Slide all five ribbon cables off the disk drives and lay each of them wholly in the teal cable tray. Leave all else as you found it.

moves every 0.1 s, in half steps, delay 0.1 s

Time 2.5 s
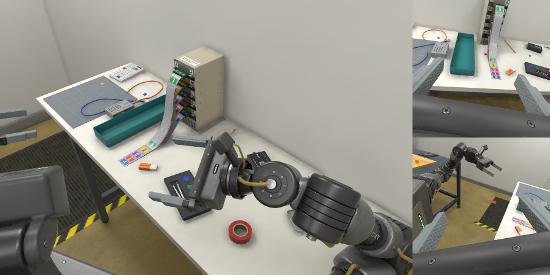C540 R479609357410520539531465588110e586639332 L372638432578524558558504419110e298670359

hold
R500496500 L500496500
R500484500e500484500 L500484500e500484500
R500468500e500468500 L500468500e500468500
R501454498e500456500 L501454498e500456500
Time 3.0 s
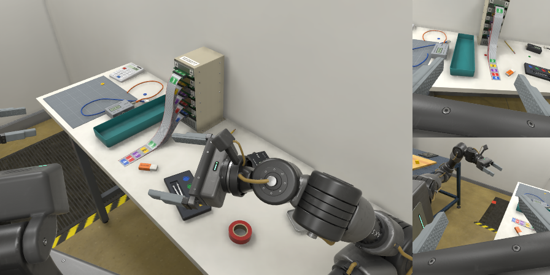C540 R479607357410520539531465588110e586637332 L372637432578524558558504419110e298668359

R501446498e499448502 L501446498e499448502
R500446500e499448502 L500446500e499448502
R500454500e500454500 L500454500e500454500
R500458500e500456500 L500456500e500456500
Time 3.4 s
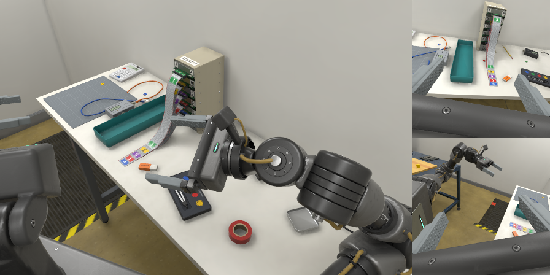C540 R479596357410520539531465588110e585627332 L372625432578524558558504419110e297658359

R500454500e500454500 L500454500e500454500
R500452500e500454500 L500452500e500454500
R500456500e500456500 L500456500e500456500
R500462500e501460498 L500460500e501460498
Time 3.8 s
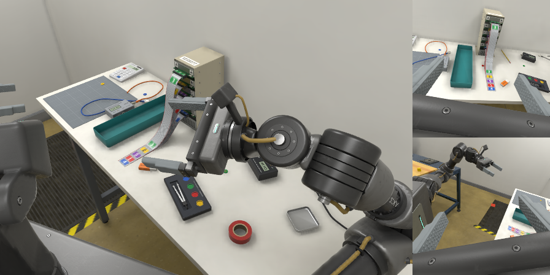C540 R479586357410520539531465588110e585618332 L372615432578524558558504419110e297648359

R500472500e504468498 L500472500e501470496
R500484500 L500484500
hold
L500500500
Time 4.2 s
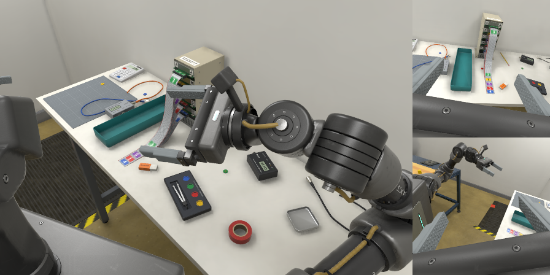C540 R479582357410520539531465588110e586611332 L372611432578524558558504419110e298642358

hold
hold
hold
B500500495
B499500485
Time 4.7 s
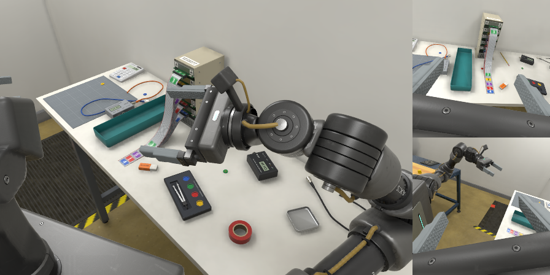C540 R479581357410520539531465588110e586611332 L372610432578524558558504419110e298642359

B497500472
R502498497 L504498498 B496500460
R504498495 L504498498 B495500450
B495500441
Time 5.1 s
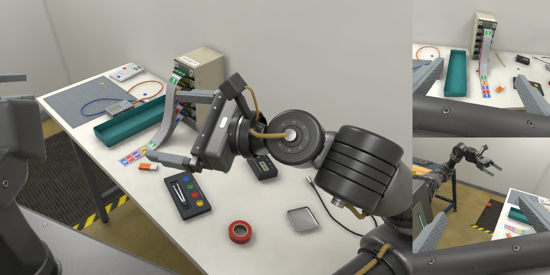C540 R482581354412520544536465587110e588611320 L380611435581524553554504416110e303642368

L502500501 B494500434
B494500428
R501500498 L503498500 B493500425
B493501422
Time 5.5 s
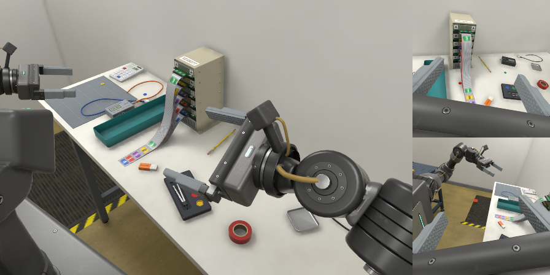C540 R493581342422520559551465579110e591611288 L407611442590524537537504407110e320642391

B493501422
B493501425
B493500431
B494500438
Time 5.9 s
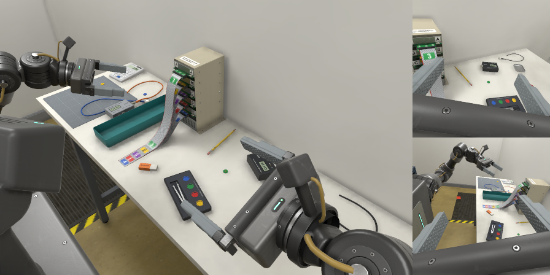C540 R504581324440520577569465563110e586611250 L447610442596524513512504401110e346642413

B495500446
L497500500 B496500455
B497500468
B498500479
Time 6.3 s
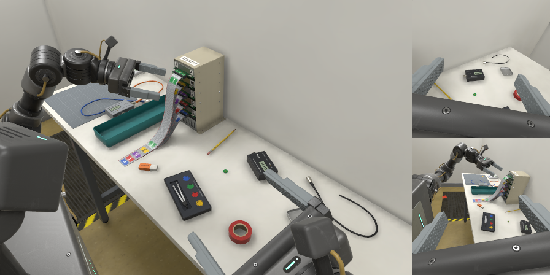C540 R508581312452520586578465551110e576611225 L469610437597524498497504400110e367642425

L496502502
R498500503
hold
hold
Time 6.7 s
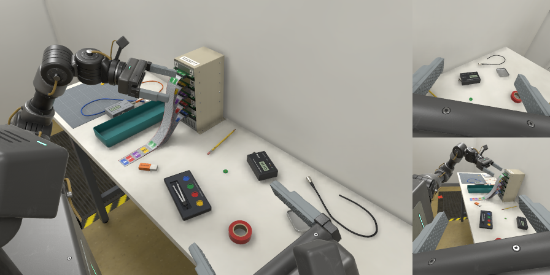C540 R508581307457520588581465547110e574611219 L476610434597524493492504400110e372642427

hold
hold
L496504519497490508470
L494510542493478517500
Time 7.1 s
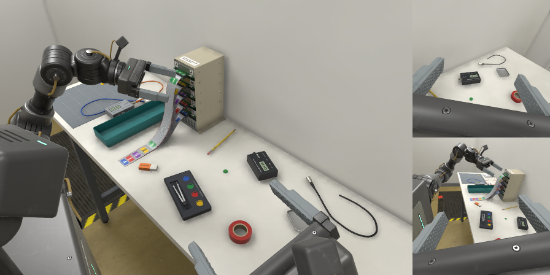C540 R508581308457520588581465547110e574611220 L476611435597524493492504400110e372642427

L490514564490466527500
L485516578488460533500
L482516586486454537500
L483518584484454535500
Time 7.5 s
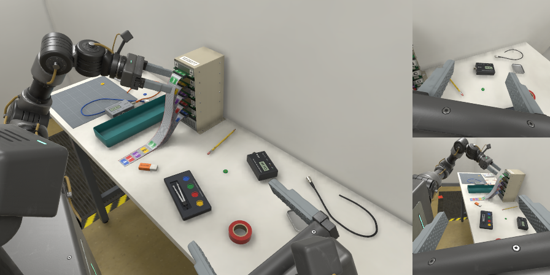C540 R508581308457520588581465547110e574611220 L474613447591540511513498401080e372632429

L487512562490466527500
L490508537495480516500
L494506525497486510500
L496506522496488509500
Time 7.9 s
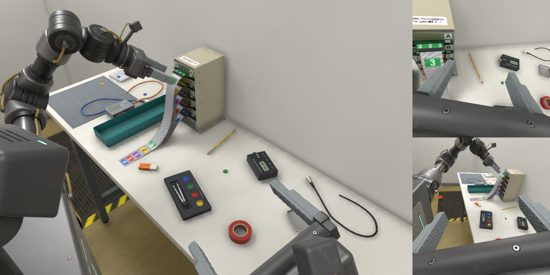C540 R508581308457520588581465547110e574611220 L471616460577557527536495407080e375617431

L497504520496488509500
L495504521497486510500e502462497
L492504521497486510500e498458493
L487504535494480515500e504436491
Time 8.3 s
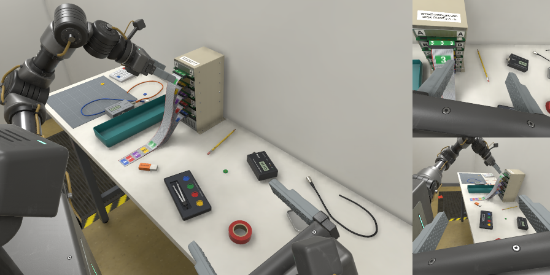C540 R508581308457520588581465547110e574611220 L470618464571563531545495411080e377611431

L484512555489470524500e515400483
L484514565489464529500e528374476
L484510555491468526500e533390475
L487506538493478517500e531424481
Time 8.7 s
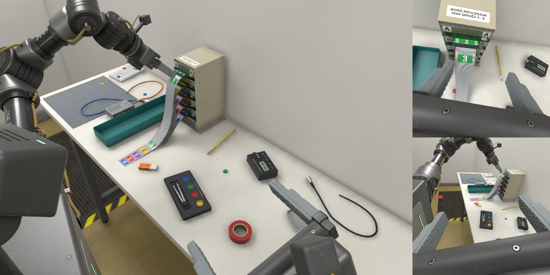C540 R508581308457520588581465547110e574611220 L467620474554575539561497421080e380593428

hold
hold
hold
L500500500
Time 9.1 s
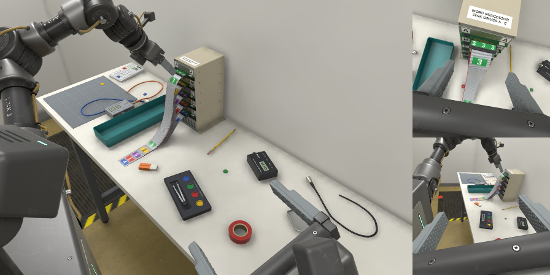C540 R508581308457520588581465547110e574611220 L466620479544580541569499427080e384583425

L502500501502500501488
L510512507498500503500e514484498
L518526516494500508500e532468497
L525536523490500510500e550466500
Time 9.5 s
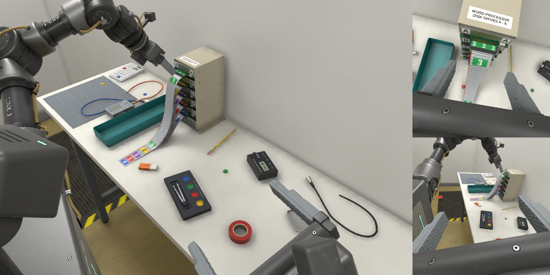C540 R508581308457520588581465547110e574611220 L466621480543580541569500427068e385582425

L529538529490500510500e560474507
L527534527491500508500e556486509
L525526523
L522518521499500502500
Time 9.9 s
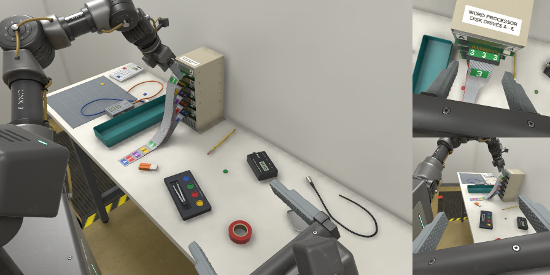C540 R508581308457520588581465547110e574611220 L472629485537586535569500428068e396576426

L517512517
L512506511
hold
hold
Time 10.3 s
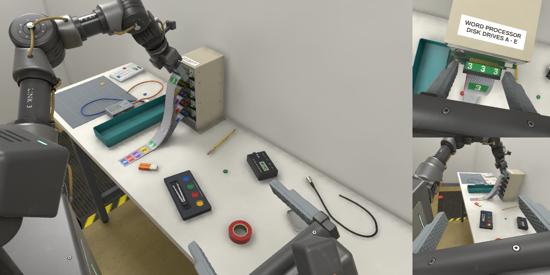C540 R508581308457520588581465547110e574611220 L475632489536587534569500428068e401576427

hold
hold
hold
L501500498
hold
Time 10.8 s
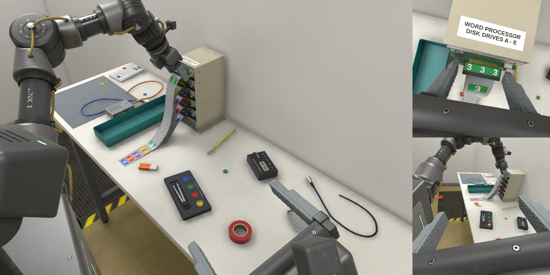C540 R508581308457520588581465547110e574611220 L476632489536587535569500428068e401576427

hold
L500498500
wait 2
L500500500500500500460
L500500500500500500460
L500500500500500500460
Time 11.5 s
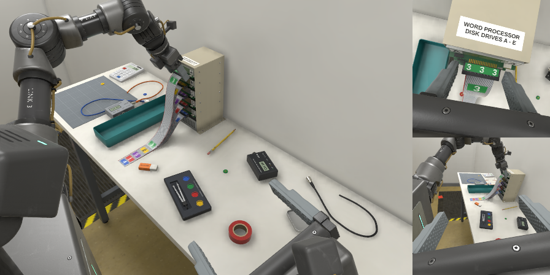C540 R508581308457520588581465548110e574611220 L476632489536587535569500428068e402576427

L500500500500500500460
L500500500500500500490
L500500500500500500490
L498500496499500502490
L490500490498500503500
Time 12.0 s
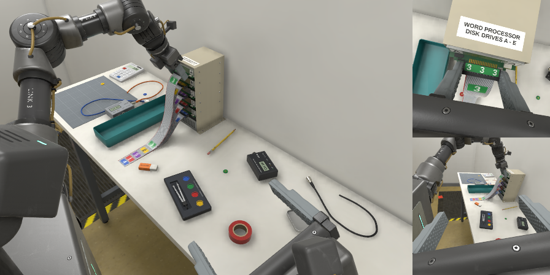C540 R508581308457520588581465548110e574611220 L476632489536587535569500428055e402576427

L483500483496500505500
L473498473
L464494464
L460482463497502500500
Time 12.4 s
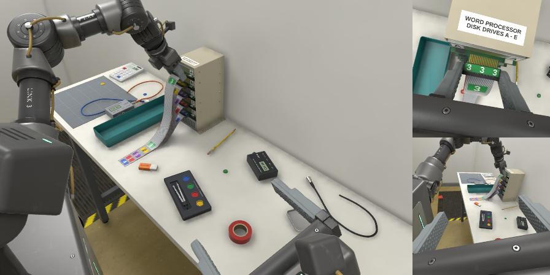C540 R509582308457520588581465548110e574611220 L473632486535588534569501428055e400576427

L457466474502500497500
L445450477502500497500e440490473
L429438475502500497500e432472457
L417434474505500496500e429464445
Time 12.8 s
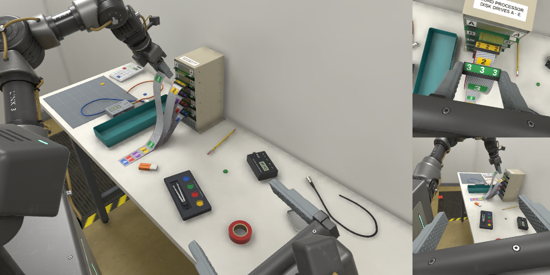C540 R508582308457520588581465548110e574611220 L463624481537586535569500427055e389576423

L409440482505500496500e430470443
L403448500502500497500e438478447
L400458518502500497500e449488458
L402466532e463496470
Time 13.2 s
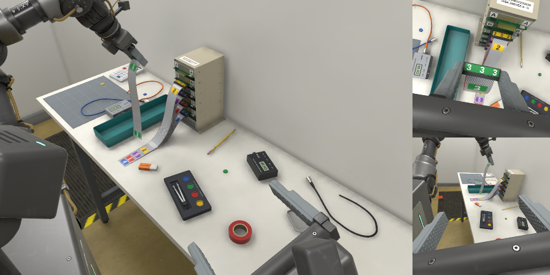C540 R508581308457520588581465548110e574611220 L444612478540584537568500427055e374570412

L413474538503500500500
L430484538503500500500
L446494532503500500500
L458496526
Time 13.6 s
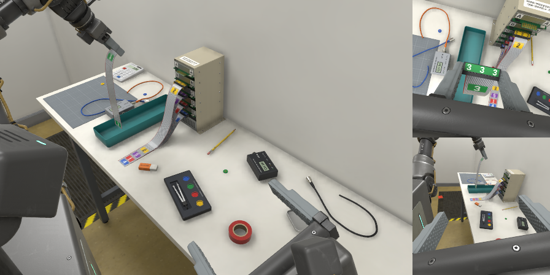C540 R508581308457520588581465548110e574611220 L428608485541583538568500427055e369570408

L471498516501500498500
L485498507
L496500502
hold
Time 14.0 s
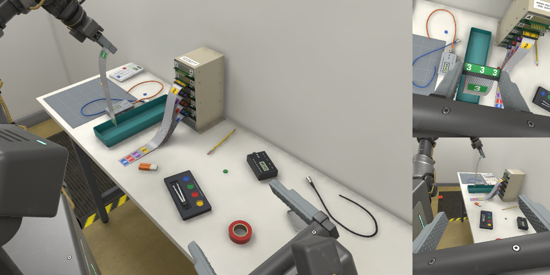C540 R508581308457520588581465548110e574611220 L422607489542582539568500427055e368571408

hold
hold
hold
hold
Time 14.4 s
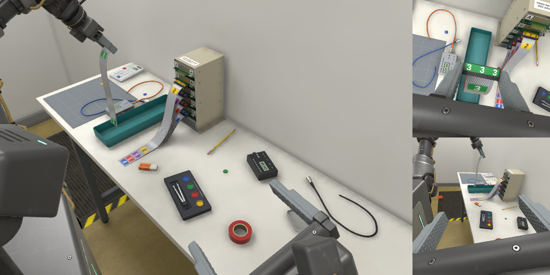C540 R508581308457520588581465548110e574611220 L422607489542582539568500427055e368571408

hold
hold
hold
hold
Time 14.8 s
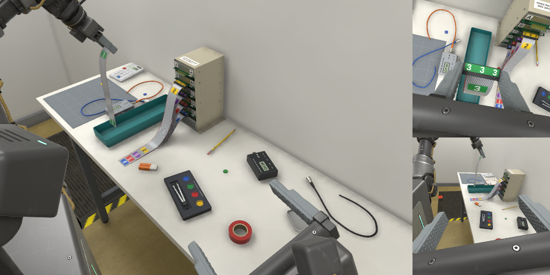C540 R508581308457520588581465548110e574611220 L422607489542582539568500427055e368571408

L485518487e478506486
L473540475e457520481
L475560479499500502500
L492570494
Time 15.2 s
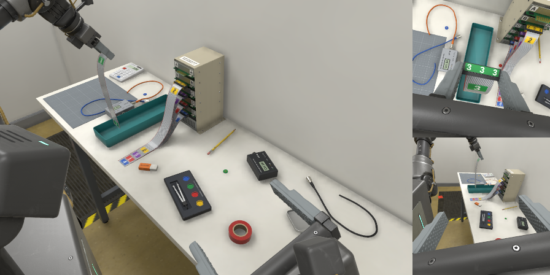C540 R508581308457520588581465548110e574611220 L419613486542582539568500427055e363572406

L529564529
L563548559499500502500
L578544573
L579548571
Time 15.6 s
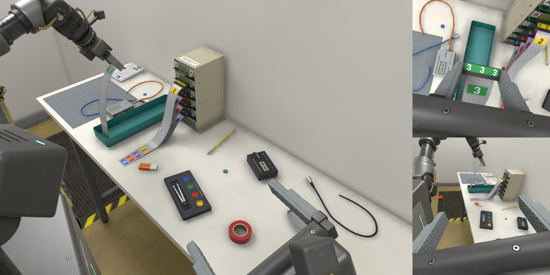C540 R508581308457520588581465547110e574611220 L426625493541583538568500427055e365578412

L573556566
L565564563500500500500
L563574559
L563580556
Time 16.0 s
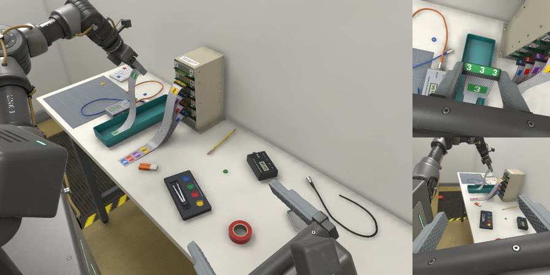C540 R508581308457520588581465547110e574611220 L440637507540584537568500427055e381581423

L558584553500500500500
L552588548
L545594540499500502500
L539600534
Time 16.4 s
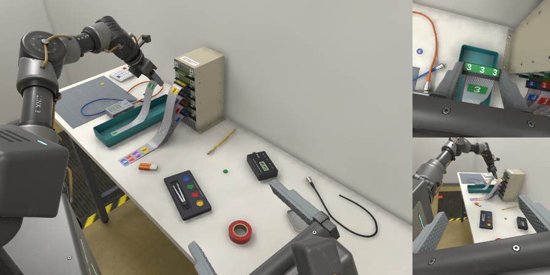C540 R508581308457520588581465547110e574611220 L451653516539584536568500427055e397588432

L533596529500500503500
L528592526500500503500
L523580519
L518572513
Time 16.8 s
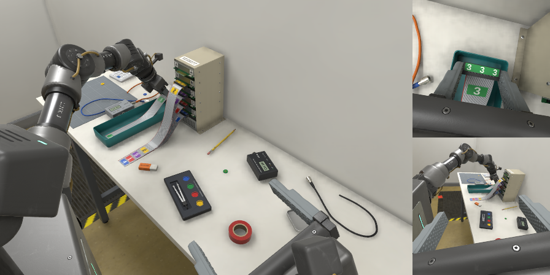C540 R508581308457520588581465547110e574611220 L458675523537586535568501427055e410599437

L511556508
L506542505
L502524501
L500508500
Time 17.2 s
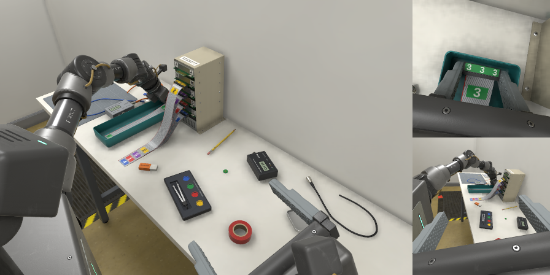C540 R508581308457520588581465547110e574611220 L460686525537586535568501427055e415607439

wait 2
L500500500500500500510
L500500500498500499505
hold
L501498498500500500500
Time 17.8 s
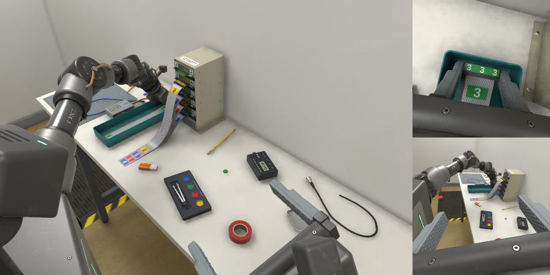C540 R508581308457520588581465548110e574611220 L460687525538586535568500427058e415608440

L498486496
L492462491
L482434484
L475414479
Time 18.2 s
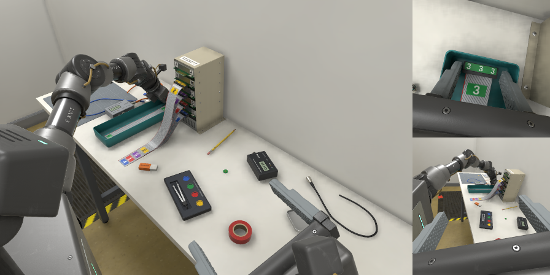C540 R508581308457520588581465548110e574611220 L460685524538586535568500427060e413606439

L469406475499500502508e451446482
L461402472e449446478
L457402468e447446474
L453402466
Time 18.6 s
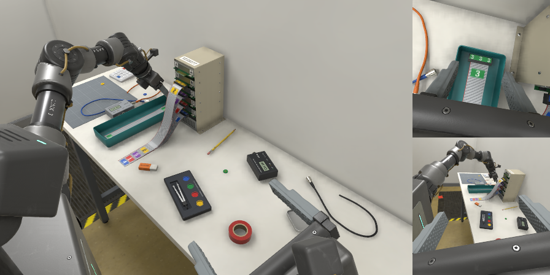C540 R508581308457520588581465548110e574611220 L454665519538586536568500427068e403594435

L460404460496498502500
L470406450
L495416436
L523434422
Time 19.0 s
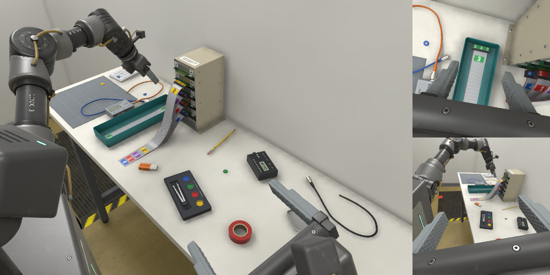C540 R508581308457520588581465548110e574611220 L445646511537586535569500427068e393583429

L547460416
L567482415
L575496421
L576502427e516488499
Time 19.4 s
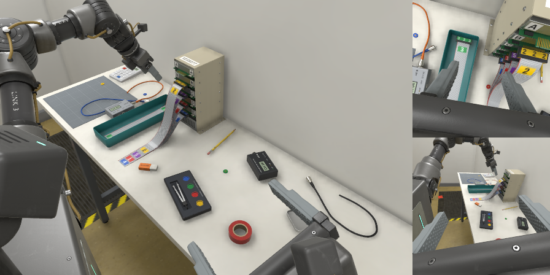C540 R508581308457520588581465548110e574611220 L454636494537586535569500428068e387577423

L570506445
L559514474
L549518501
L539518518
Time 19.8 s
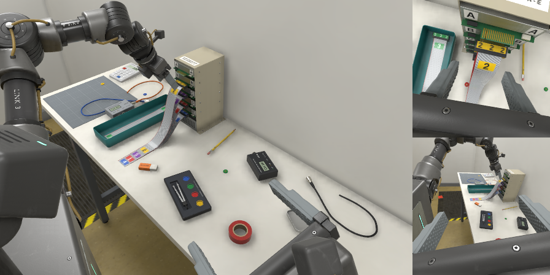C540 R508581308457520588581465547110e574611220 L468637484536587535569500428068e392574424

L529516524
L523514522
L517510517
L508504509
